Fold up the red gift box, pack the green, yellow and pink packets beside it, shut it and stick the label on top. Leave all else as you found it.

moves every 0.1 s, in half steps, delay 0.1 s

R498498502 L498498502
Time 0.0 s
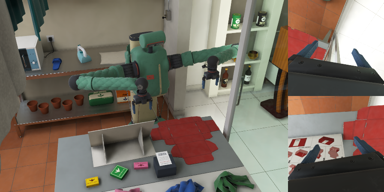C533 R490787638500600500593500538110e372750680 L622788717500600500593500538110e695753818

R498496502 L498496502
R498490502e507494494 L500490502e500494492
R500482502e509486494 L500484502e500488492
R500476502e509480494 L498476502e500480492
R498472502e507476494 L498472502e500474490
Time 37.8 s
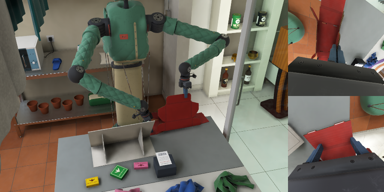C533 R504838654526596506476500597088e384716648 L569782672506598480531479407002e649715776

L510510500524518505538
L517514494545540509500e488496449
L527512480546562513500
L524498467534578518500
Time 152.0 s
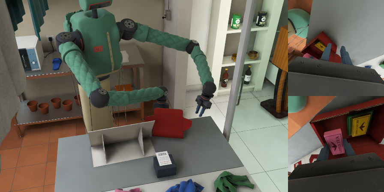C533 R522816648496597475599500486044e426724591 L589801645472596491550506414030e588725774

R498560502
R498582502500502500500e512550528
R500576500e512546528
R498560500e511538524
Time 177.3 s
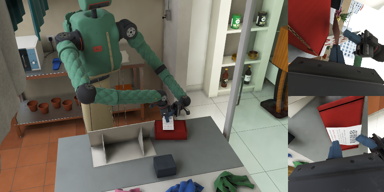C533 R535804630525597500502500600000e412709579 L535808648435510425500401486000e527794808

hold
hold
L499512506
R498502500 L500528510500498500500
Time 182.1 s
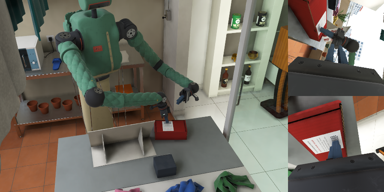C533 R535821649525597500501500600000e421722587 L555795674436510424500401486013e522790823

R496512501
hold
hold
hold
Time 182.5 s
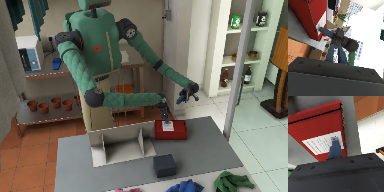C533 R535821649526597499501500600000e421722587 L555795674436510424500401486013e522790823

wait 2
R496494501500500500540 L498496500500500500540
R496472501500500500540 L498496500500500500540
R490446502500500500540e498472490 L498496500500500500540
R476430505500500500540e493456483 L496496501500500500528
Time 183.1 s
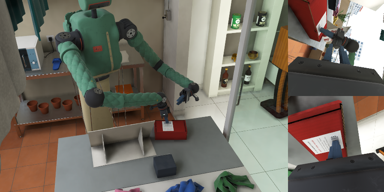C533 R535818649525597499501500600017e420719586 L555795674436510424501401486043e522791823

R447430511500500500532 L495496503
R420440516
R404448517 L496496501
R402450518e443474469
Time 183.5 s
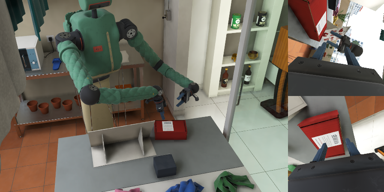C533 R523805651526597499501501600060e411711579 L555795674436510424501401486060e522791823

R407454517e448476474
R421460514e455480478
R453478509e475490489
Re495496497
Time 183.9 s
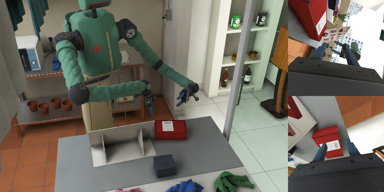C533 R505796654526597499501500600060e401707574 L555795674436510424501401486060e522791823

hold
R498498500
hold
hold
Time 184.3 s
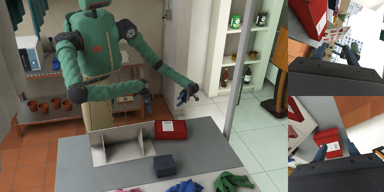C533 R505796655525597499501500600060e401706574 L555795674436510424501401486060e522791823

hold
hold
hold
hold
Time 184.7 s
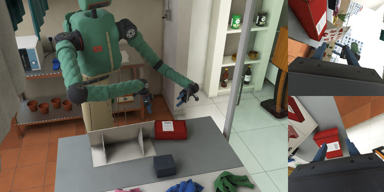C533 R504796654525597499501500600060e401706574 L555795674436510424501401486060e522791823

hold
hold
hold
hold
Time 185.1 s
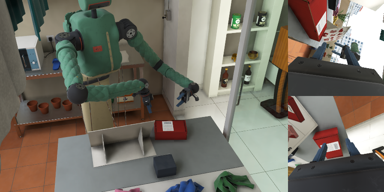C533 R505796655525597499501500600060e401706574 L555795674436510424501401486060e522791823

hold
hold
hold
hold
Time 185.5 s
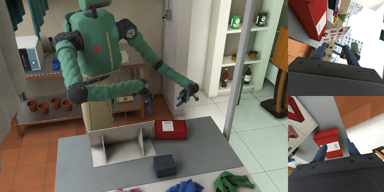C533 R504796655525597499501500600060e401706574 L555795674436510424501401486060e522791823

done
